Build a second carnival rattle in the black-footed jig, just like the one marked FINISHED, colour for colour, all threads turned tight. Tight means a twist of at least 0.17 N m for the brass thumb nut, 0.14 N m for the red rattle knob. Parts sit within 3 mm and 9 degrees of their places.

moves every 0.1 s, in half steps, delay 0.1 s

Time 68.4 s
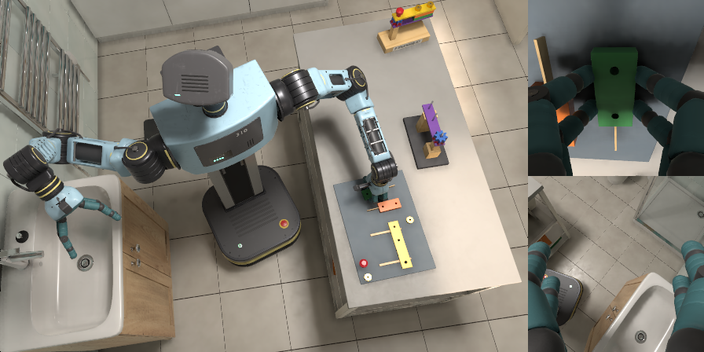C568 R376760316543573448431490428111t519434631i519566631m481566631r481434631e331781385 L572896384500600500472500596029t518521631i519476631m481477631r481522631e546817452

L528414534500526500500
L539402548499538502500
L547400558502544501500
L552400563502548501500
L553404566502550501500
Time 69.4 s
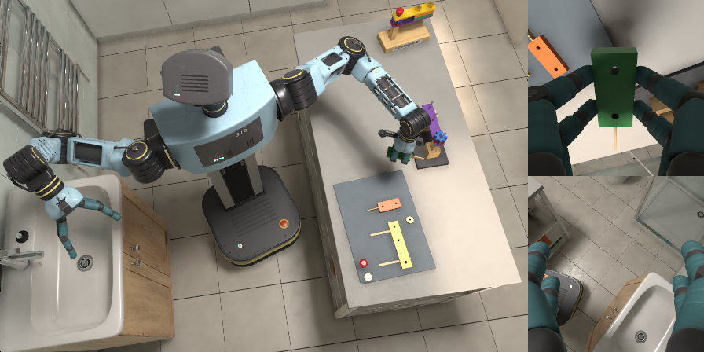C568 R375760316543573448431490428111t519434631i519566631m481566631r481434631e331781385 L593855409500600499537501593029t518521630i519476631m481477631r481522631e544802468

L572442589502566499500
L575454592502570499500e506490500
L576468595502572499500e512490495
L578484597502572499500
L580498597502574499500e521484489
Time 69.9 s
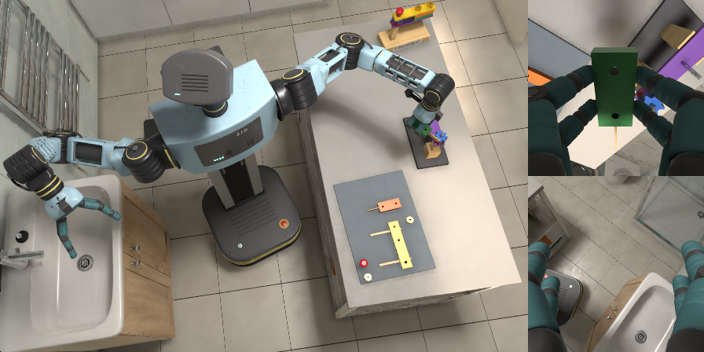C568 R376760316544573448431490428111t519434631i519566631m481566631r481434631e331781385 L610844430499600499580501561029t518521630i519476631m481477631r481522631e546798469

L578514597502574499500e525490482
L572524589502570499500
L550532563503548497500
L526534534503524497500
L507524512
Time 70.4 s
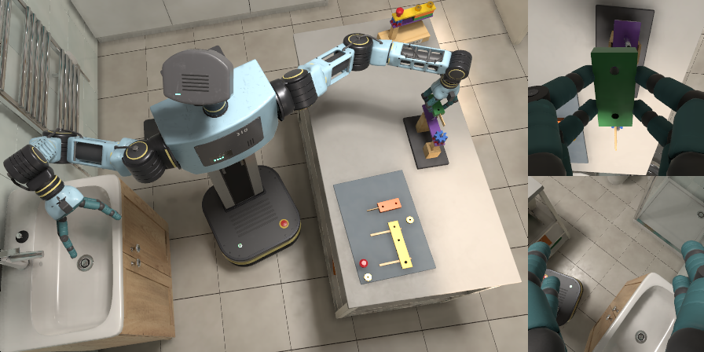C568 R376760316543573448431490428111t519434631i519566631m481566631r481434631e331781385 L625849448499600499599501516029t518521630i519476631m481477631r481522631e551796465

hold
L498502501501500498500
hold
hold
hold
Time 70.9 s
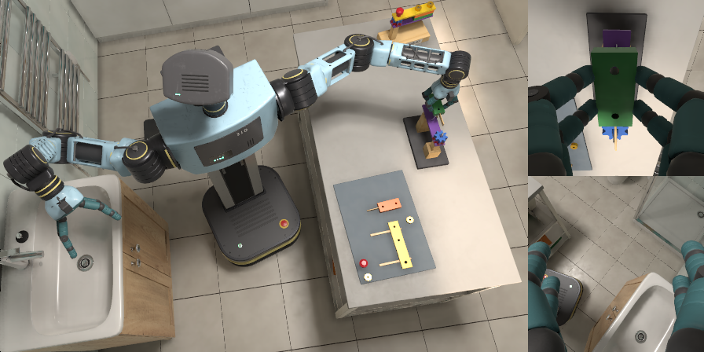C568 R376760316543573448431490428111t519434631i519566631m481566631r481434631e331781385 L626851449500600500599500514029t518521630i519476631m481477631r481522631e551796465

hold
L499498498
hold
hold
L499500498
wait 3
L498500499t500478491
L501504498500502500500
L501510498499504502500
L501512498499504502500
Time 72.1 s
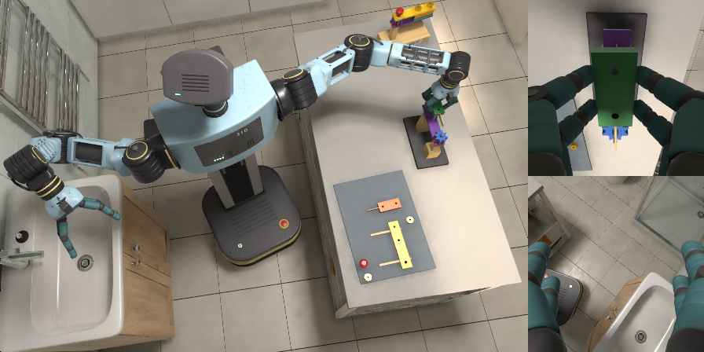C568 R376760316543573448431490428111t519434631i519566631m481566631r481434631e331781385 L626852449500600500599500514029t518522630i519476631m481477631r481522631e551796464

L500512500
L500512500
L499512498
L499512498
L498512499
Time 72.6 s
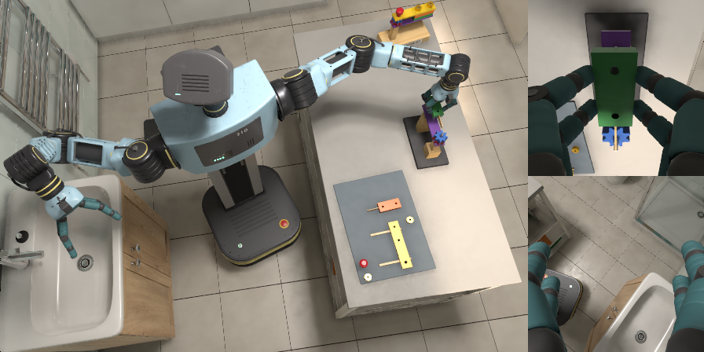C568 R376760316543573448431490428111t519434631i519566631m481566631r481434631e331781385 L626855448499600500599501512029t518522630i519476631m481477631r481522631e552797464

L498512499
L498512499
L498512499
L500512500
L498498499
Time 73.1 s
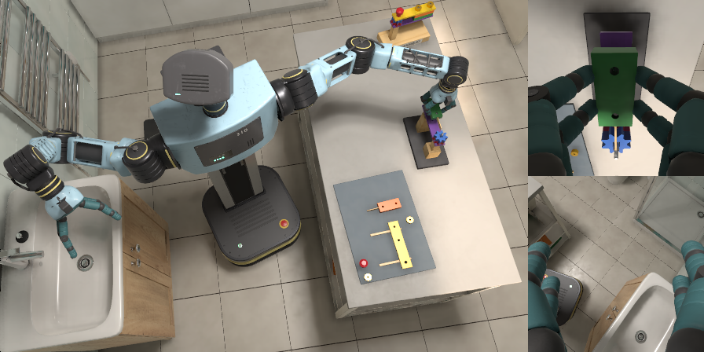C568 R376760316543573448431490428111t519434631i519566631m481566631r481434631e331781385 L626858448499600500599501512029t518521630i519476631m481477631r481522631e552797463

hold
hold
hold
hold
hold
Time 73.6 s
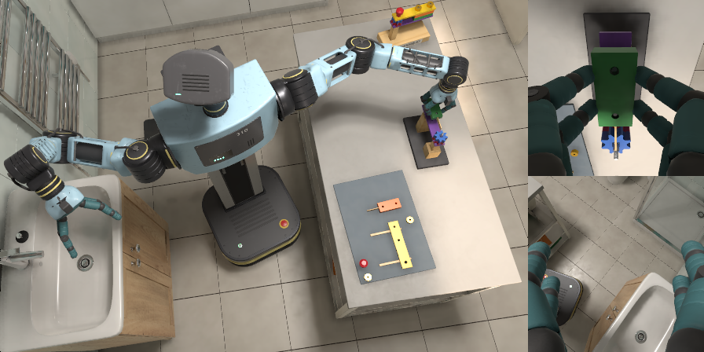C568 R376760316543573448431490428111t519434631i519566631m481566631r481434631e331781385 L626858449499600500599501512029t518522630i519476631m481477631r481522631e552797464

hold
L501504498
L500508500
L500512500
L500512500
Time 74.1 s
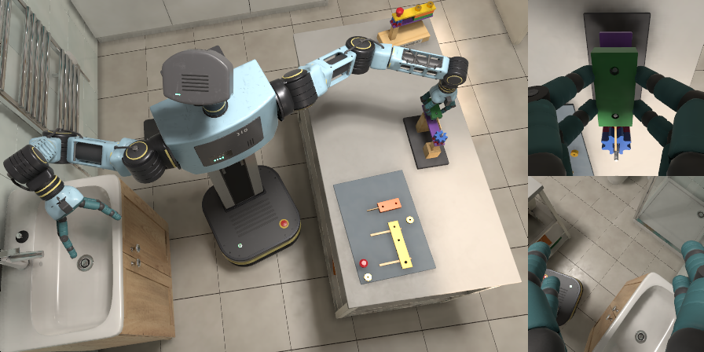C568 R376760316543573448431490428111t519434631i519566631m481566631r481434631e331781385 L626859449499600500599501512029t518522630i519476631m481477631r481522631e552798463

L501512498
L499512498
L498512499
L498512499
L500512500
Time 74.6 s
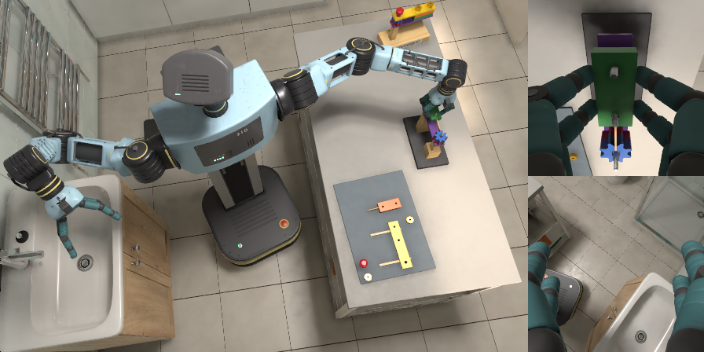C568 R376760316543573448431490428111t519434631i519566631m481566631r481434631e331781385 L626862449499600500599501512029t518522630i519476631m481477631r481522631e552798463

L498512499
L498512499
L498512499
L500512500
L500512500
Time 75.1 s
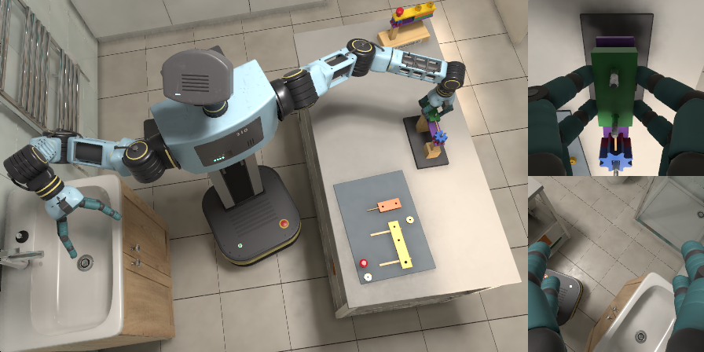C568 R376760316543573448431490428111t519434631i519566631m481566631r481434631e331781385 L626865449499600500599501513029t518522630i519476631m481477631r481522631e552799462

L499512498
L499512498
L498512499
L500508500
hold
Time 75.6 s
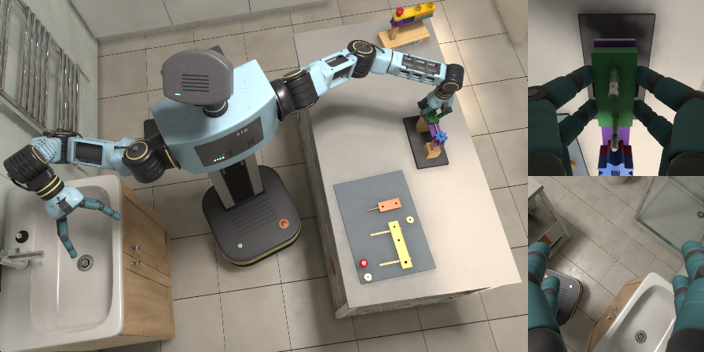C568 R376760316543573448431490428111t519434631i519566631m481566631r481434631e331781385 L626867448499600500599501512029t518522630i519476631m481477631r481522631e552800461

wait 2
L500504500t500481493i500529488m500529488r500472488
Lt500493498i500512497m500512497r500489497
L500502500t500501500i500499500m500499500r500501500
L500498500t500503500i500497500m500497500r500503500
L500482500t500504500i500496500m500496500r500504500
L498460499t500510500i500491500m500491500r500510500
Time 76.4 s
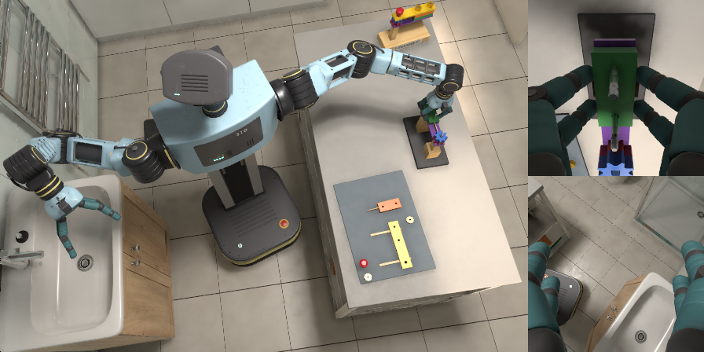C568 R376760316543573448431490428111t519434631i519566631m481566631r481434631e331781385 L626867449499600500599501512035t518524631i519473631m481474631r481525631e552800462

L496432493t500508500i500493500m500493500r500508500
L490412483500494500500i500496500
L476406457500476500500m500499500r500502500
L464412431500456500500
L453424411499442502500
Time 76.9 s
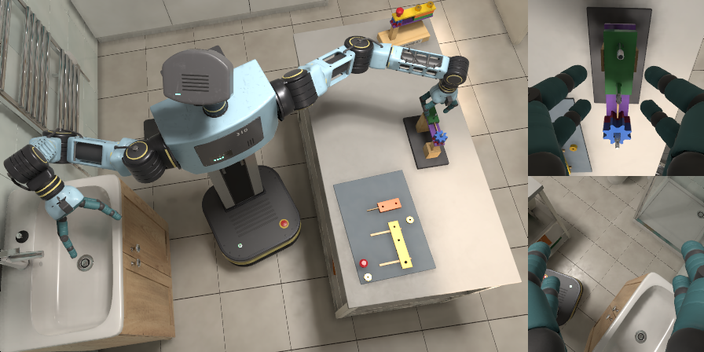C568 R376760316543573448431490429111t519434631i519566631m481566631r481434631e331781385 L624851444500600499598500521050t518533631i519467631m481467631r481533631e550798465

L448438399499436502500
L444456390499432502500
L441474385499430502500e510506486
L439496385499430502500
L441514385498430501500
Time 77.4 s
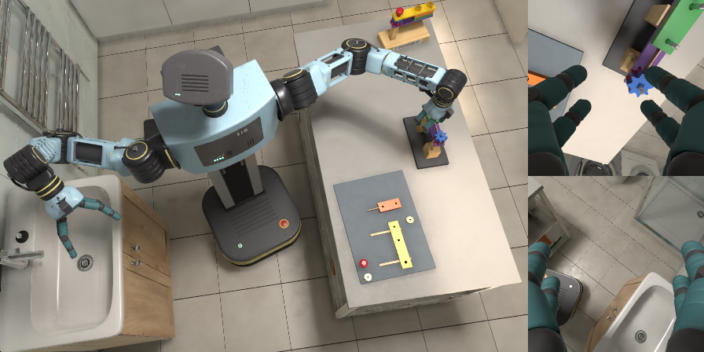C568 R376760316543573448431490429111t519434631i519566631m481566631r481434631e331781385 L612840421501600500575499566050t518533631i519467631m481467631r481533631e550800463

L443534388497432503500
L444550392497434503500
L446566399498438501500
L451576404498442501500
L453584411496444501500
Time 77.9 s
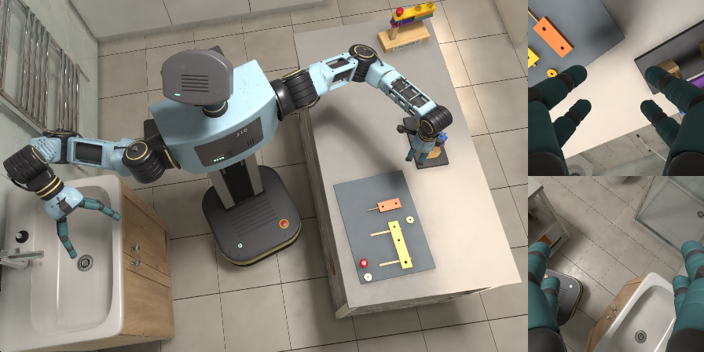C568 R376760316543573448431490428111t519434631i519566631m481566631r481434631e331781385 L599850397500600501532499595050t518533631i519467631m481467631r481533631e555802457

L456590416496448501500e523508460
L459598421496452499500e518518455
L462602426498454499500e507538448
L463604430496456499500e491562442
L465602435496460501500
